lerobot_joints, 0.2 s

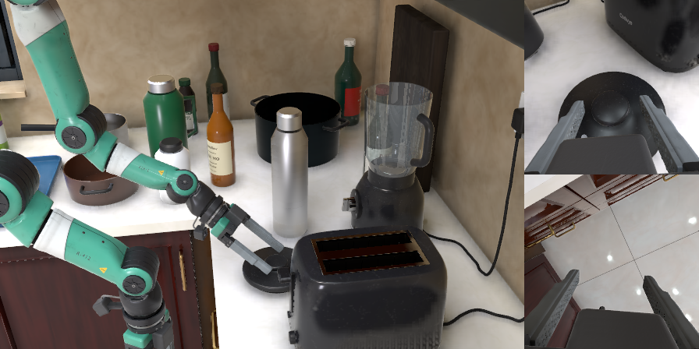R joints -26 34 21 0 -55 26, 334 -40 -13, 0 0 -100, 0 -100 0, 80. L joints 20 1 63 -129 16 121, 417 293 47, 81 6 -58, 8 -100 0, 69. Torso joints 500. Base. Camera 825 -617 799, -37 79 -48, 91 41 -3
{"right_j1.pos": -25.6, "right_j2.pos": 33.6, "right_j3.pos": 21.4, "right_j4.pos": -0.1, "right_j5.pos": -55.0, "right_j6.pos": 25.6, "right_grip.pos": 100, "left_j1.pos": 19.7, "left_j2.pos": 0.8, "left_j3.pos": 62.8, "left_j4.pos": -129.1, "left_j5.pos": 15.9, "left_j6.pos": 121.2, "left_grip.pos": 86, "t1.pos": 500.2, "forward.pos": 0.0, "left.pos": 0.0, "turn_left.pos": 0.0}

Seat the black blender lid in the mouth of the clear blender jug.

{"right_j1.pos": -25.5, "right_j2.pos": 33.6, "right_j3.pos": 21.6, "right_j4.pos": 0.0, "right_j5.pos": -55.2, "right_j6.pos": 25.5, "right_grip.pos": 100, "left_j1.pos": 18.8, "left_j2.pos": 3.1, "left_j3.pos": 58.6, "left_j4.pos": -128.7, "left_j5.pos": 13.9, "left_j6.pos": 121.3, "left_grip.pos": 86, "t1.pos": 500.2, "forward.pos": 0.0, "left.pos": -0.2, "turn_left.pos": 0.0}
